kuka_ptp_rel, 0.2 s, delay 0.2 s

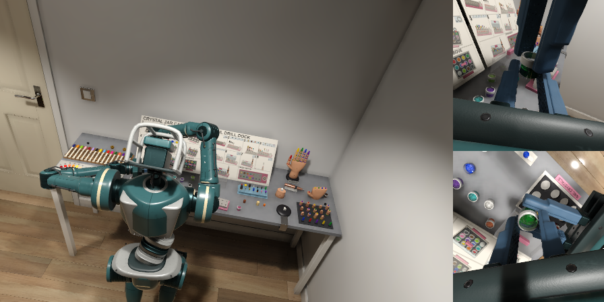R joints 138 -5 -124 93 -36 62 19, 376 68 217, 0 1 -100, -76 65 0, 25. L joints 46 68 -71 126 -1 20 64, 376 67 188, 25 -97 0, -97 -25 1, 23. Torso joints 335. Base. Camera -862 -173 1369, 78 -8 -63, 3 -99 16

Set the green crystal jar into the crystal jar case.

R: PTP_REL {A1 -0.01, A2 0.05, A3 -0.02, A4 0.03, A5 -0.01, A6 -0.02, A7 -0.03}
R: GRIP(0.0)
L: PTP_REL {A1 0.07, A2 -0.05, A3 -0.06, A4 -0.01, A5 -0.04, A6 -0.05, A7 0.06}
L: GRIP(0.0)
SET_base({forward 0.2, left 28.0, turn_left -0.71})
